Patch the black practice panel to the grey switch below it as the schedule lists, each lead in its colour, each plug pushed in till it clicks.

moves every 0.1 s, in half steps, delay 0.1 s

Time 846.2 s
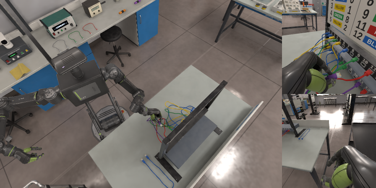C560 R323759295552577538559500419015t515526624i515567625m507544574r490540566l479539560e258728366 L523776350537577448419500441002t516466625i516443626m507455563r490457556l478459551e479793413

L567492498500482498500e487496455
L556504478500488498500e477498450
L548514465e482496457
L543518458e497490469
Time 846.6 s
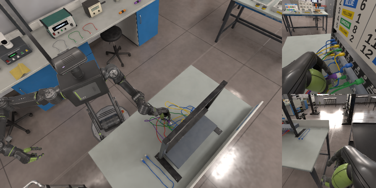C560 R323759294552577538559500419015t515526624i515567625m507544574r490540566l479539560e258728366 L537775348544577453427500432002t516466625i516443626m507455563r490457556l478459551e476792404

L539518457
L533514467
L522510477
L512504488
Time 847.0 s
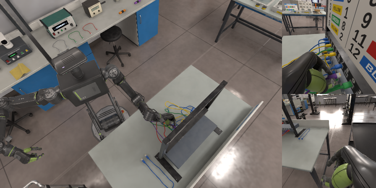C560 R323759294552577538559500419015t515526624i515567625m507544574r490540566l479539560e258728366 L544779339544577454427501432002t516466625i516443626m507455563r490457556l478459551e477789399

hold
hold
Lt501482494
hold
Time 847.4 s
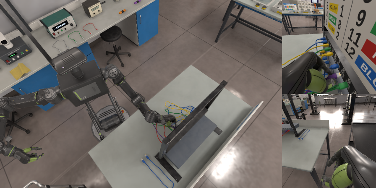C560 R323759294552577538559500419015t515526624i515567625m507544574r490540566l479539560e258728366 L545780338544577453427501432002t516466625i516443626m507455563r490457556l478459551e477789399

hold
hold
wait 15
L508504503503500505500
L512508502505500507500
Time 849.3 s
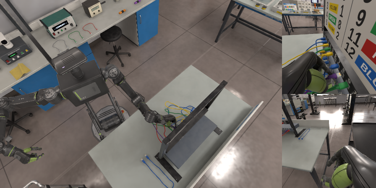C560 R323760294552577538559500419015t515526624i515567625m507544574r490540566l479539560e258728365 L545780338544577454427501432002t516466625i516443626m507455563r490457556l478459551e477788398

L512506500505500505500t500482494i503519493
L508502499
hold
L502498502
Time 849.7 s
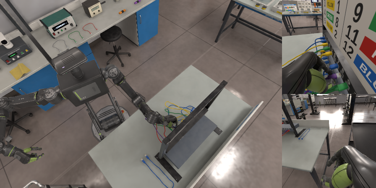C560 R323760294552577538559500419015t515526624i515567625m507544574r490540566l479539560e258728366 L547781338542580456427501432002t515466625i516443626m507455563r490457556l478459551e478787397

Lt501484495i503517494
Lt501485495i503516494
Lt501486496i503515495
Lt501487496i503514495
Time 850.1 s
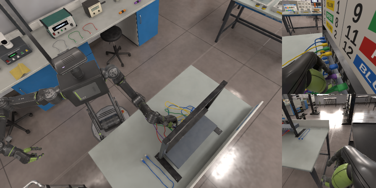C560 R323759294552577538559500419015t515526624i515567625m506544574r490540566l479539560e258728366 L547781338542580456427501432002t515466625i516443626m507455563r490457556l478459551e478787397

Lt501488496i502513495
Li501512496
Lt501489497i501511496
Lt502486496i502513495
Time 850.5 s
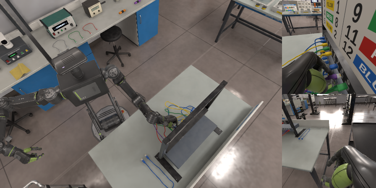C560 R323760294552577538559500419015t515526624i515567625m507544574r490540566l479539560e258728366 L547781338542580456427501432003t515467625i516443626m507455563r490457556l478459551e478787397

Lt501484495i502515494
Lt502484495
Lt502482494i503517494
Lt502481494i503518493
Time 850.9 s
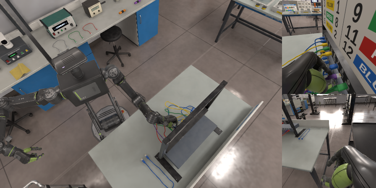C560 R323760294552577538559500419015t515526624i515567625m507544574r490540566l479539560e258728365 L547781338542580456427501432003t515467625i516443626m507455563r490457556l478459551e478787397

hold
Lt502482494
L504500503t502483495i503517494
L506500503t502485495i503515494
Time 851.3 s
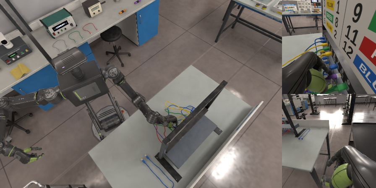C560 R323759294552577538559500419015t515526624i515567625m506544574r490540566l479539560e258728366 L547781338542580456427501432002t515466625i516443626m507455563r490457556l478459551e478787397

L506498503
Lt502487496i502514495
Li502513495
Lt502485495i502515494
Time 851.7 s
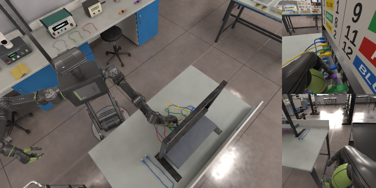C560 R323760294552577538559500419015t515526624i515567625m506544574r490540566l479539560e258728366 L548781338542580456427501432002t515466625i516443626m507455563r490457556l478459551e479787397

hold
Lt502484495
Lt502482494i503517494
Lt502481493i503518493
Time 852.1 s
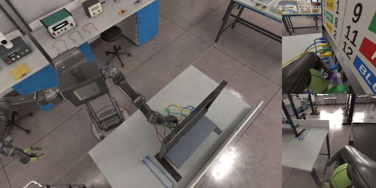C560 R323760294552577538559500419015t515526624i515567625m506544574r490540566l479539560e258728366 L548781338542580456427501432002t515466625i516443626m507455563r490457556l478459551e479787397

hold
Lt502482494
Lt502483494i503518493
hold
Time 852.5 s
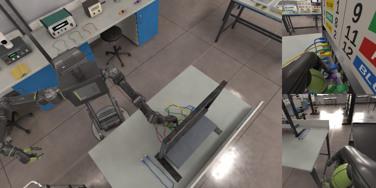C560 R323760294552577538559500419015t515526624i515567625m507544574r490540566l479539560e258728366 L548781338542580456427501432002t515466624i516443626m507455563r490457556l478459551e479787397

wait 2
L502500502
L502502500
L504500499
L504498499
L504498499
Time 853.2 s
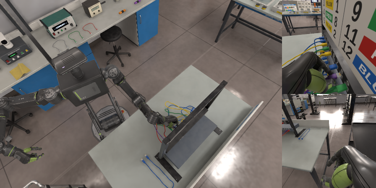C560 R323759294552577538559500419015t515526624i515567625m507544574r490540566l479539560e258728365 L548782337542580456427501432002t515466624i516443626m507455563r490457556l478459551e479787397

hold
L504498499
hold
hold
L502500500
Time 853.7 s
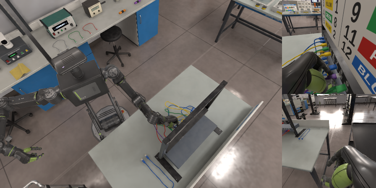C560 R323759295552577538559500419015t515526624i515567625m506544574r490540566l479539560e258728365 L548782337541580456427501432002t515466624i516443626m507455563r490457556l478459551e479786397

L500498502
L500496502
L500496502
L500496502
L500496500
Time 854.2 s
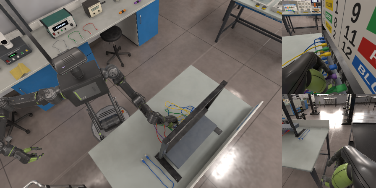C560 R323760294552577538559500419015t515526624i515567625m507544574r490540566l479539560e258728365 L548781337542580456427501432002t515466624i516443626m507455563r490457556l478459551e479786397

L502498498
L504500499
L504500501
hold
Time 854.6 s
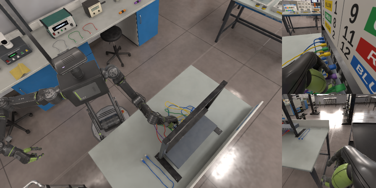C560 R323760294552577538559500419015t515526624i515567625m506544574r490540566l479539560e258728365 L548781336542580456427501432002t515466624i516443626m507455563r490457556l478459551e479786396

hold
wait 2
L504500501
L507500497
hold
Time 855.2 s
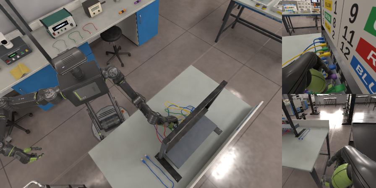C560 R323759295552577538559500419015t515526624i515567625m506544574r490540566l479539560e258728365 L549781336542580456427501432002t515466624i516443626m507455563r490457556l478459551e479786396

L505498497
L505500497
L505500497
hold
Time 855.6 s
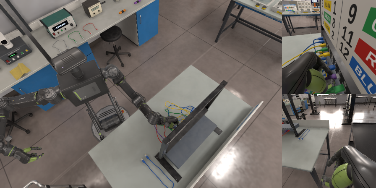C560 R323759295552577538559500419015t515526624i515567625m507544574r490540566l479539560e258728365 L549781336542580456427501432002t514466624i516443626m507455563r490457556l478459551e479786396

hold
hold
hold
hold
L501498490t504479492i504522491
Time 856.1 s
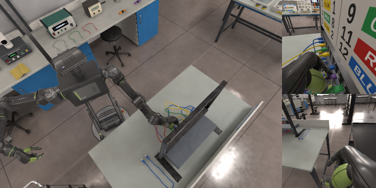C560 R323759295552577538559500419015t515526624i515567625m506544574r490540566l479539560e258728366 L549781336542580456427501432002t515466624i516443626m507455563r490457556l478459551e479785396

L501498482t505469486i506531484
L503500480t505467485i507534482
L505502479i507535481
L508502477t506469485
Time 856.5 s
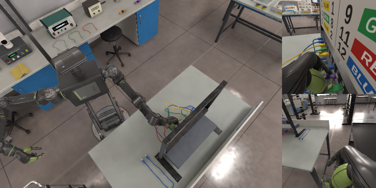C560 R323759295552577538559500420015t515526624i515567625m506544574r490540566l479539560e258728365 L549781335542580457428501431001t514464624i516442626m507455563r490457556l478459551e479784394

L510504475t505468485
L510504475
R505500495 L508504477
hold
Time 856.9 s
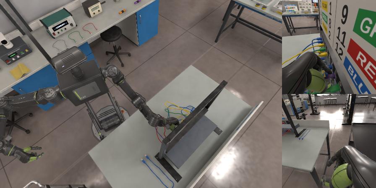C560 R323759295552577538559500420015t515526624i515567625m506544574r490540566l479539560e258728365 L550781333542580457428501431000t512462623i515440626m507455563r490457556l478459551e479783392

L503504482
hold
hold
L503504490
L503502496
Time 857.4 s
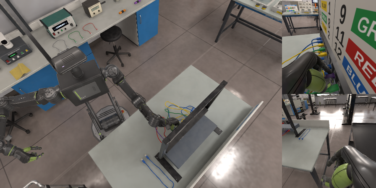C560 R322759295552577538559500419015t515526624i515567625m507544574r490540566l479539560e258728365 L550781333542580457428501431000t512462623i515440627m507455563r490457556l478459551e479783392

L504502503
L503502509
hold
L501500504
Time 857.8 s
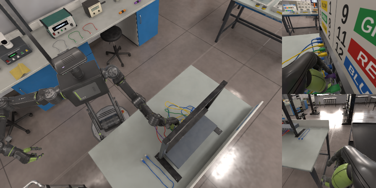C560 R323760294552577538559500419015t515526624i515567625m506544574r490540566l479539560e258728366 L550781334542580456427501432000t513463624i516441626m507455563r490457556l478459551e479785394

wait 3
L504500503
L504500501t503476490i505527488
Lt501491497i502510497
Lt500501500i500499500
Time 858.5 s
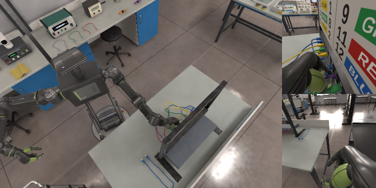C560 R323759294552577538559500419015t515526624i515567625m506544574r490540566l479539560e258728366 L550781334542580456427501432001t513464624i516441626m507455563r490457556l478459551e479784394

Lt501503500i500497500
Lt500504500i499495500
Lt501505500i499495499m500502503r500502503l500501501
Lt502505500i500497499m500503505r500503504l501502505
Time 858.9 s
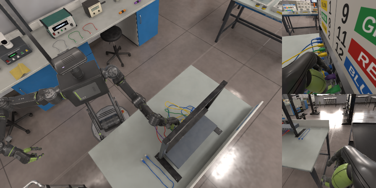C560 R323759294552577538559500419015t515526624i515567625m507544574r490540566l479539560e258728365 L551781334542580456427501432006t513467624i515437626m507455563r490457557l478459551e479784394

Lt502505500i499499499m500500506r500502507l501501504
Lt502505501m500500504l501501503
Li499499500r500500504l500500502
Lt501505501m499500502
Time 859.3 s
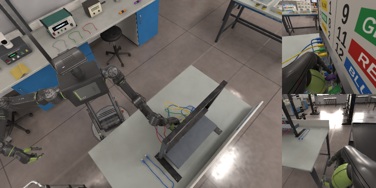C560 R323759294552577538559500419015t515526624i515567625m507544574r490540566l479539560e258728365 L551781334542580456427501432007t516469624i515437625m507457569r490460564l478461556e479784394

Lm499500502r500500502l500500502
Lt500505501r500500502
Lm500500502l500500502
L499494504i500499501m500500502
L495486507t499510502i499494501m500500502
L487474518t499510501m500500502l501500501e507500509
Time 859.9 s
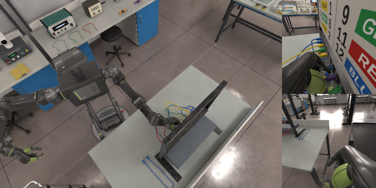C560 R323759294552577538559500419015t515526624i515567625m507544574r490540566l479539560e258728365 L550780334541580456427501432010t516471624i515435626m506457572r490460566l478461559e479784394

L477464529498500500500t499510501i500497500m500499502e506502515
L463460543t499505500e501512522
L451460555496500497500t500497499i500501499e492520523
L446462563496502497500t500494499e472530512
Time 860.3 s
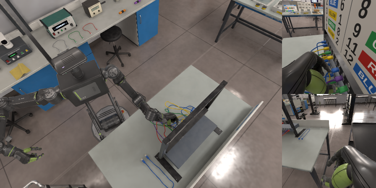C560 R323760294552577538559500419015t515526624i515567625m506544574r490540566l479539560e258728366 L542772342542578455426500432020t515479625i515432626m506456574r490460566l479461559e479787398

L448466561496502497500e453530493
L463474547e454522483
L477484531498498500500e464514482
L490492515e479506489
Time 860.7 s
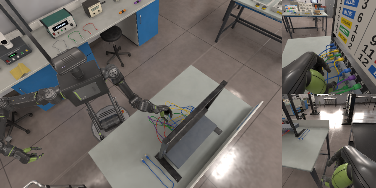C560 R323760294552577538559500419015t515526624i515567625m506544574r490540566l479539560e258728365 L534766352543577452426500433015t515474624i515433625m506456574r490460566l479461559e470792396

Le493502495
hold
hold
hold
Re498512500
